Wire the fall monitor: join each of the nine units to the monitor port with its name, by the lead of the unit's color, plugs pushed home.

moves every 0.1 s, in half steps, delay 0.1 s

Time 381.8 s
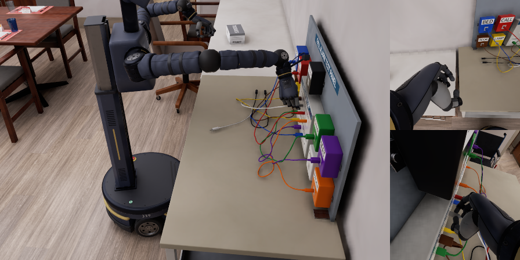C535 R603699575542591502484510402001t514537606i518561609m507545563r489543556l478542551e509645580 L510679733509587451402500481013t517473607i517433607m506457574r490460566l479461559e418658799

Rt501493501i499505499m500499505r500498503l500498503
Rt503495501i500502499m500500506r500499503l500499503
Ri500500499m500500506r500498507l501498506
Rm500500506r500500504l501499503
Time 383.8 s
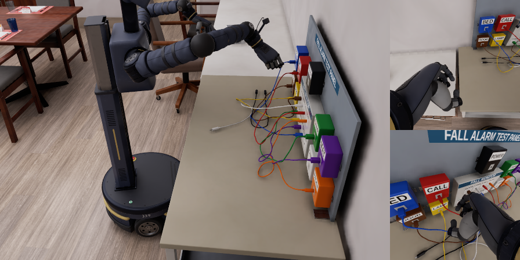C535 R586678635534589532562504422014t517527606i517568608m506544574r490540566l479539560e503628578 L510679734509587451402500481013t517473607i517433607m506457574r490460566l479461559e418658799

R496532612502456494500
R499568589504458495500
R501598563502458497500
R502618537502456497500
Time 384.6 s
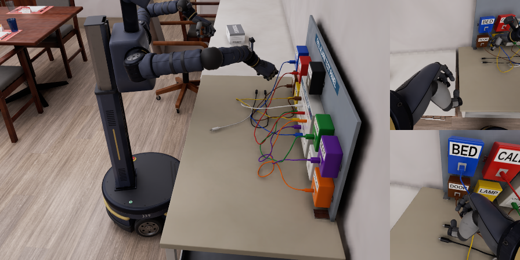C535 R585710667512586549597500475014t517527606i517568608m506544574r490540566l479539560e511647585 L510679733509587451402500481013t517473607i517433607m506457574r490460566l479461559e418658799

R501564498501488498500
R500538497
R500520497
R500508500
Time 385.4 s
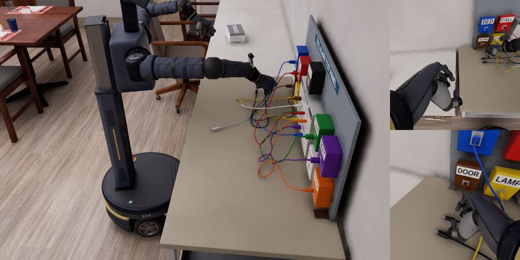C535 R585726667507586551599500487014t517527606i517568608m506544574r490540566l479539560e512656585 L510679733509587451402500481013t517473607i517433607m506457574r490460566l479461559e418658799

R503532512490502503500
R503536512490504503500
R502530507494502501500
R499524502
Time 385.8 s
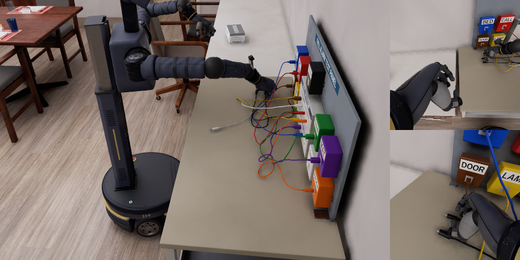C535 R586732669506589546599500486014t517527606i517568608m506544574r490540566l479539560e513658590 L510679734509587451402500481013t517473607i517433607m506457574r490460566l479461559e418658799

R498518499
R500512500
R499512502
R499512502t499505500i500495500
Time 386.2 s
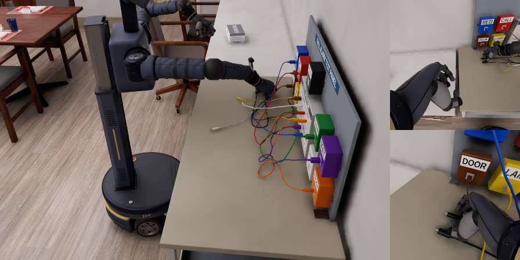C535 R586734669506589546599500486014t518527606i517568608m506544574r490540566l479539560e514660591 L509679733510587451402500481013t517473607i517433607m506457574r490460566l479461559e418658799

hold
Ri501495500
Rt499502500i500495500
Ri501495500
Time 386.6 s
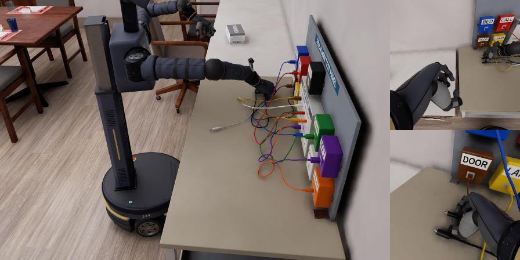C535 R586735669506589546599501486006t517532606i518562608m507544574r490540566l479539560e514660591 L510679733509587451402500481013t517473607i517433607m506457574r490460566l479461559e418658799

Rt500501500i500495500
Rt500503500i500495500
Rt500504500i500495500
Rt501501499i501497498
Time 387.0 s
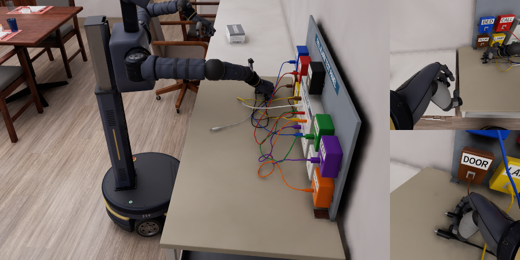C535 R586735669507589546599500486002t517533607i518557609m507544574r490540566l479539560e514661592 L510679733509587451402500481013t517473607i517433607m506457574r490460566l479461559e418658799

Rt501507496i502492495m500500498r500500498l500501498
Rt501512494i502488493m500500497r500500497l501500497
Rt501513494i502488493m500500497l501501497
R500496500m500500497r500500497l501501497
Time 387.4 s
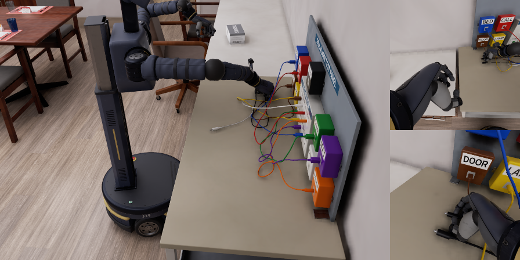C535 R586735669507589546599500486001t518534606i519556608m507544572r490540564l479539557e514661591 L510679733509587451402500481013t517473607i517433607m506457574r490460566l479461559e418658799

R500492500t501511494i502489493m500500497r500500497
R500482500t501508497i501492496m500500497l500500498
R500474500t500506497i500493496m500500497r500501497l500500498
R501460498m500500497l500501498
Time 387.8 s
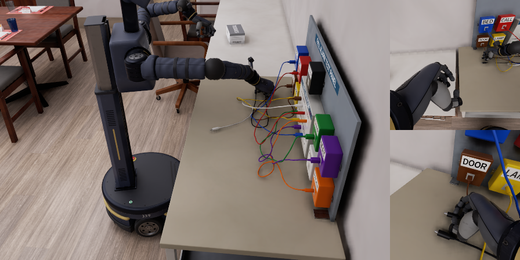C535 R586733669506589546599500486001t518534607i520556609m507544568r490540560l479540555e514660591 L510679733509587451402500481013t517473607i517433607m506457574r490460566l479461559e418658799

R501446498m500500497r500501497l500501498
R500436500m500500497l500501498
R499428502
R498442499m500501498r500501498l500501499e494458495
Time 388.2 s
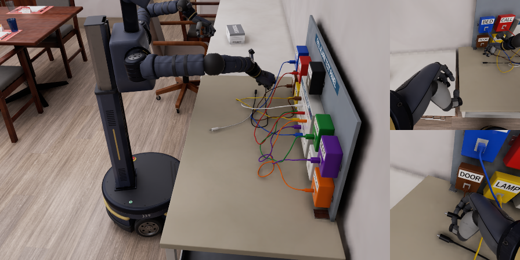C535 R586721669507589546599500486001t517534606i518556608m507544564r490541557l478541552e513653589 L510679733509587451402500481013t517473607i517433607m506457574r490460566l479461559e418658799

R498472499e497478500
hold
hold
hold
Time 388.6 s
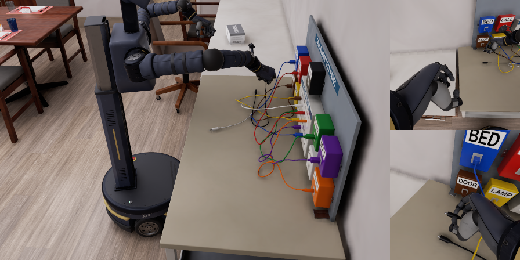C535 R586715669507589546599500486001t517534606i518556608m507545563r490542556l478542551e512648589 L510679733509587451402500481013t517473607i517433607m506457574r490460566l479461559e418659799

R495470496500510497500
R490438493498522496500
R487410490496530495500t501507497r500501500
R486398489496534495500
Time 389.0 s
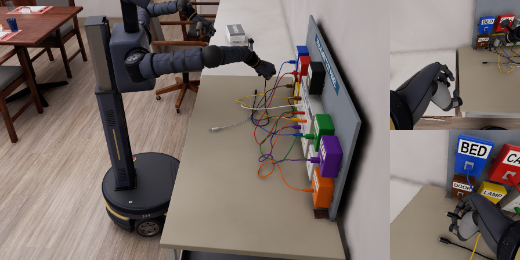C535 R585707668513589544597498475001t517534606i518556608m507545563r490542556l478542551e511644588 L510679733509587451402500481013t517473607i517433607m506457574r490460566l479461559e418659799

R486388485496538495500t501509496i502491495
R485388476495540494500t501510495i502490494
R485396456495540494500t501511495i502489494e474432505
R486408435494540495500t501512494i502488493
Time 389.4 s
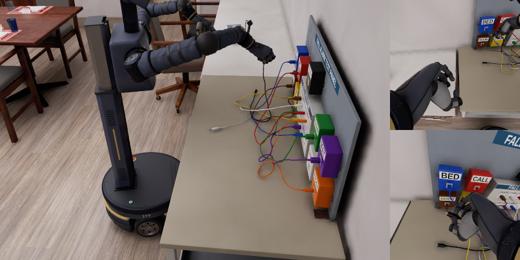C535 R582683663529589535586492449001t517534606i518556608m507545563r490543556l478542551e508631589 L510679733509587451402500481013t517473607i517433607m506457574r490460566l479461559e418659799

R490430410494540495500t502513493i503487492
R493454395494540495500
R498472386492542497500
R499482384494542498500
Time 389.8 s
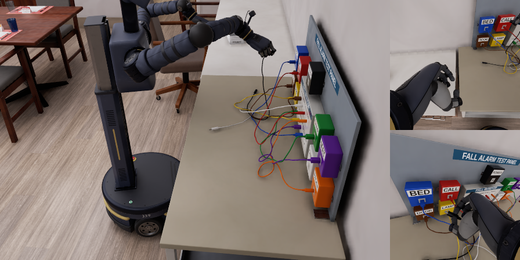C535 R581669643541589521566487426001t518534606i518556609m507545563r490543556l478542551e502621585 L510679733509587451402500481013t517473607i517433607m506457574r490460566l479461559e418659799

R499486384492540497500
R499486384491540498500t501511494i503489493e483490472
R499486384491542498500t501513493i503488492e484490478
R499484384491542498500i503487492
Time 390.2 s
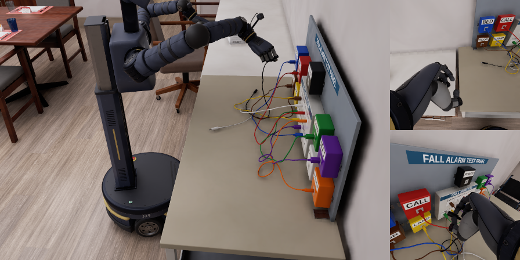C535 R581666617547588503541481411001t518534606i518556609m507545563r490543556l478542551e498619577 L510679733509587451402500481013t517473607i517433607m506457574r490460566l479461559e418658799

R499484384493540500500
R501484386493540500500
R502488387492542501500t500510495i502490494
R507490388490542503500t500506497i501493496
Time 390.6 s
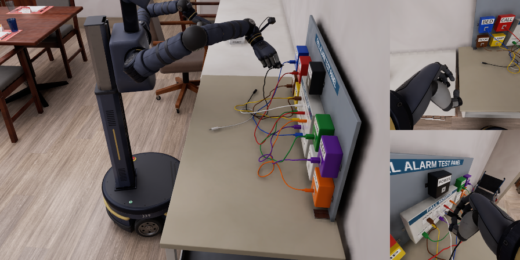C535 R581663591545588484512476404001t518534606i518556609m507545563r490543556l478542551e495619572 L510679733509587451402500481013t517473607i517433607m506457574r490460566l479461559e418659799

R515500396492538501500
R526510412492532501500
R533522445494520501500
R534526475497508500500t500507497
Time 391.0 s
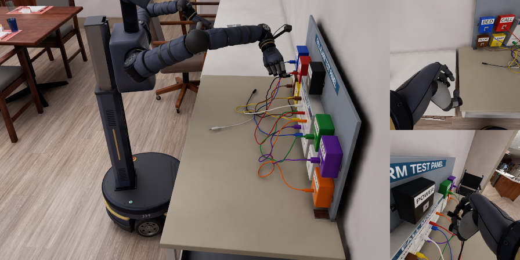C535 R585663569537587468487471405001t518534607i518556609m507545563r490543556l478542551e498622573 L510679733509587451402500481013t517473607i517433607m506457574r490460566l479461559e418659799

R525520494498502499500
R511510498
R504504501
hold
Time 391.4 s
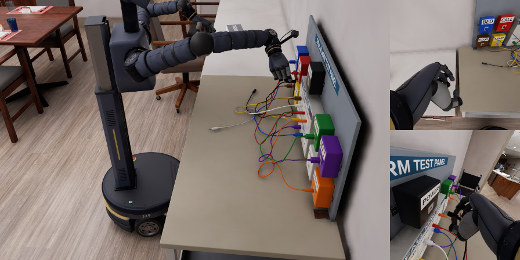C535 R589667568537587467485470406001t518534607i518556609m507545563r490543556l478542551e502627576 L510679733509587451402500481013t517473607i517433607m506457574r490460566l479461559e418659799

R502500501500500500500
R500500500
hold
hold
R510500497500498500500
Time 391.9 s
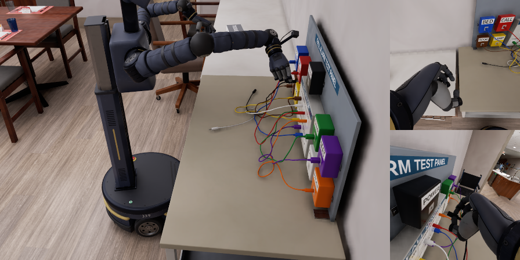C535 R590667568537587466485470406001t518534607i518556609m507545563r490543556l478542551e502627576 L510679733509587451402500481013t517473607i517433607m506457574r490460566l479461559e418659799

R520500497502496501500
R525502496500494503500e512518507
R526504495500494503500e512520507
R523504492499494502500e510514510
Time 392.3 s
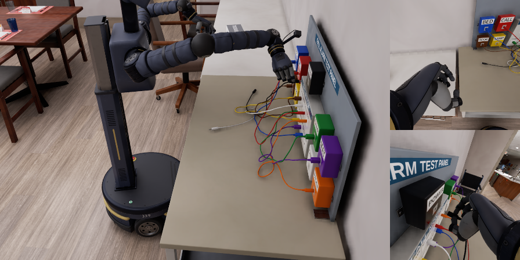C535 R593667567537587468487470405001t518534607i518556609m507545563r490543556l478542551e503629578 L510679733509587451402500481013t517473607i517433607m506457574r490460566l479461559e418658799

R518502496499494502500
R516500499
R513498500
R508500499
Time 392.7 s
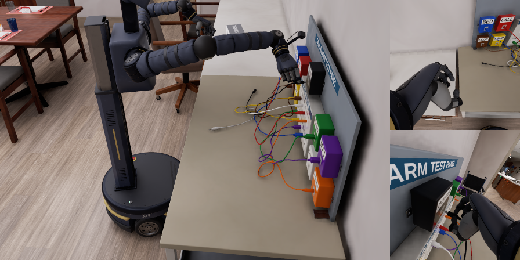C535 R598668566537588469491470405001t518534607i518556609m507545563r490543556l478542551e505631580 L510679733509587451402500481013t517473607i517433607m506457574r490460566l479461559e418659799

R507500498
hold
R503498500
hold
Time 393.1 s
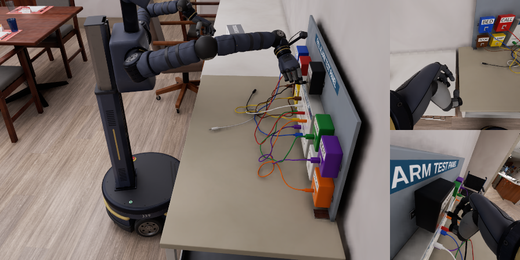C535 R599668566537588469491470405001t518534607i518556609m507545563r490543556l478542551e506632582 L510679733509587451402500481013t517473607i517433607m506457574r490460566l479461559e418658799

R504498501
R504498501i502492495
R504498501t501509496i502491494
R503498500t501510495i502489493
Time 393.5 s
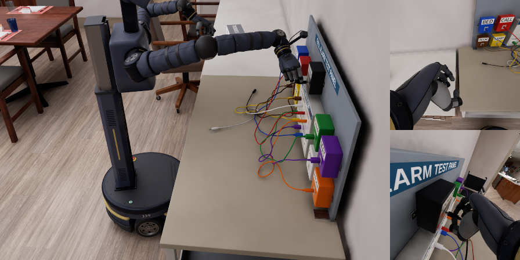C535 R599668566537588469491470405001t517534607i518556609m507545563r490543556l478542551e506633582 L510679733509587451402500481013t517473607i517433607m506457574r490460566l479461559e418658799

R504498501t501512494i502488492
Rt502513494i503487492
Rt502513493i502487491
hold
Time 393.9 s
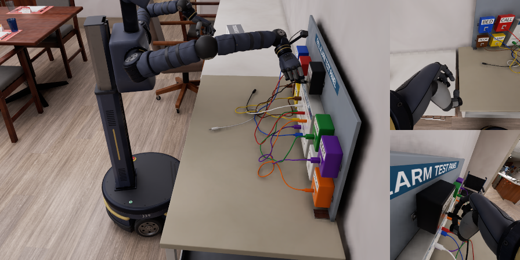C535 R600667566537588469491470405001t516534607i520556609m507545563r490543556l478542551e507633583 L510679733509587451402500481013t517473607i517433607m506457574r490460566l479461559e418658799

hold
hold
R507500500t504517490i503483488m500500501
R510500500t505527482i505475479r500500501
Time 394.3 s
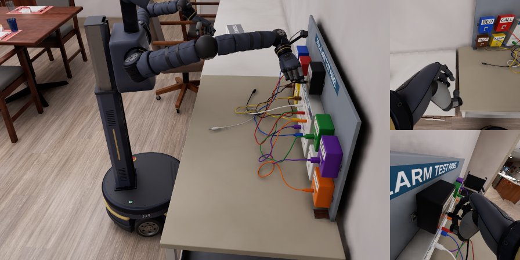C535 R600667566537588469491470405001t516534607i520556609m507545563r490543556l478542551e507633583 L510679733509587451402500481013t517473607i517433607m506457574r490460566l479461559e418658799

R513502500t508533473i508470470
R516502499t508533472i508470469
R517502498t508533472i509469468r499500499
R518502496t508531474m500500499
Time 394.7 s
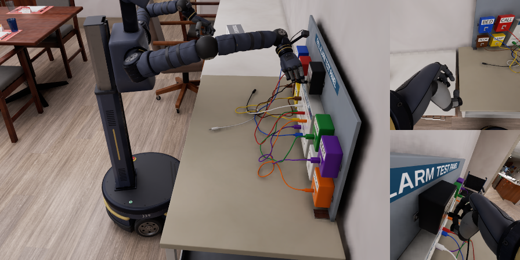C535 R601667566537588469491470405000t515537606i518558609m507545563r490543557l478542551e508634585 L509679734510587451402500481013t517473607i517433607m506457574r490460566l479461559e418658799

R519502494t509530476i509466467
R519502494
R518502496t511529475i509466469
hold
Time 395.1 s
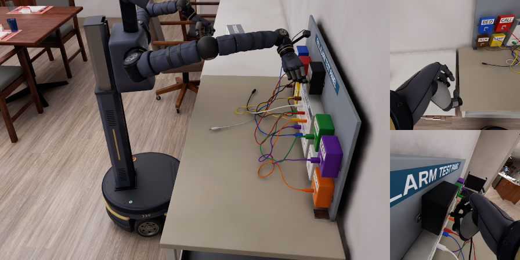C535 R602667566537588469491470405000t511539605i518559609m507545563r489543556l478542551e509635587 L509679734510587451402500481013t517473607i517433607m506457574r490460566l479461559e418659799

hold
hold
R506500499
R500500497500500500500t510523482i507472479
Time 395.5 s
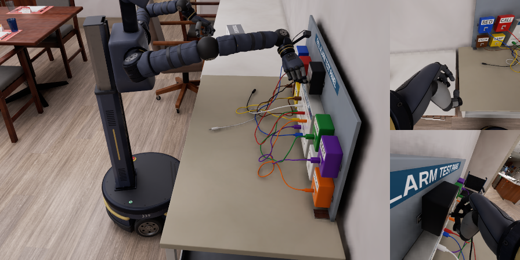C535 R602667566537588469491470405000t510539605i518559608m507545563r489543556l478542551e509636588 L509679733510587451402500481013t517473607i517433607m506457574r490460566l479461559e418658799

R500500497t503509495i502489495
Rt500499500i500501500
Rt500498500i500503500
Rt500497499i500504499
